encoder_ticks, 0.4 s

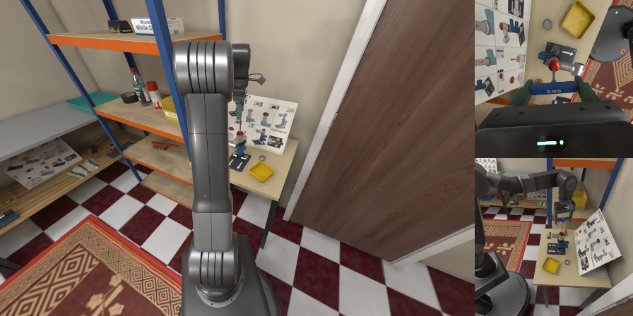R joints 15 33 54 0 93 97, 583 -216 289, 0 0 -100, -92 39 0, 79. Torso joints 393. Base. Camera -80 -30 624, 72 -19 -67, -25 -97 0
2222,2418,2662,2046,3106,3155,79,393,0,0,2048

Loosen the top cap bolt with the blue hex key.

2222,2416,2667,2046,3099,3625,69,393,0,0,2048
